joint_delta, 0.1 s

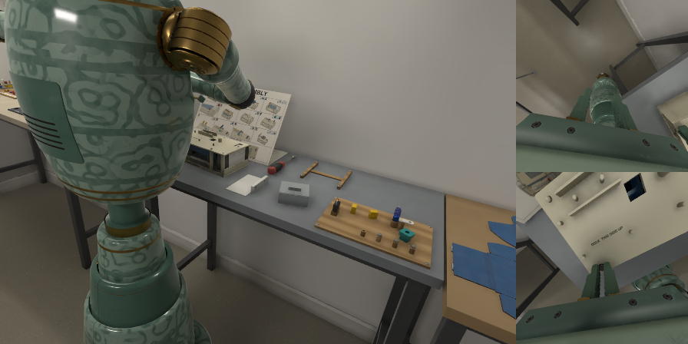R joints 65 -9 -85 82 99 -116 147, 347 120 965, 0 0 -100, -35 -94 0, 9. L joints 99 98 -113 138 104 -94 107, 254 387 1023, 0 0 -100, 61 -79 0, 38. Torso joints 429. Base. Camera -461 -666 1332, 80 43 -42, 50 -86 7

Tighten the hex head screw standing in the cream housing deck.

R501500500497500501508491 L500500500500501500500500
